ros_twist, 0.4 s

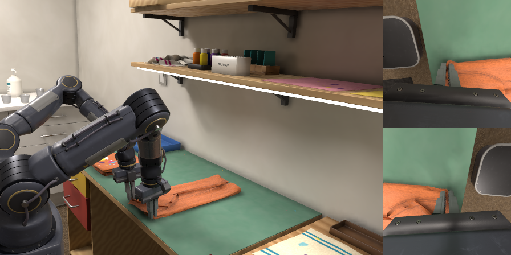R 484 -84 22, 8 7 -99, -99 -13 -9, 6. L 486 84 22, 8 -7 -99, 99 -14 9, 6. Base. Camera -74 -1041 615, 58 78 -24, 81 -59 4

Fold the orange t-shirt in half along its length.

right_twist: {linear: {x: -0.028, y: -0.004, z: 0.047}, angular: {x: 0.01, y: 0.04, z: -0.04}}
right_gripper: {position: 0.001}
left_twist: {linear: {x: -0.027, y: 0.000, z: 0.047}, angular: {x: 0.00, y: 0.03, z: 0.05}}
left_gripper: {position: 0.000}
cmd_vel: {linear: {x: 0.000, y: 0.000}, angular: {z: 0.000}}
